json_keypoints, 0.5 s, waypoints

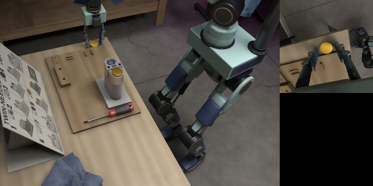R 428 -365 824, 0 1 -100, -99 16 0, 53. Camera 959 657 1851, -41 -49 -77, -83 55 9
{"arm": {"points": [428.4, -366.0, 944.1, 464.5, -371.2, 824.0, 391.9, -359.4, 824.2]}}

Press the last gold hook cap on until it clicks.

{"arm": {"points": [428.4, -366.1, 944.3, 456.6, -369.8, 824.3, 399.9, -361.0, 824.4]}}
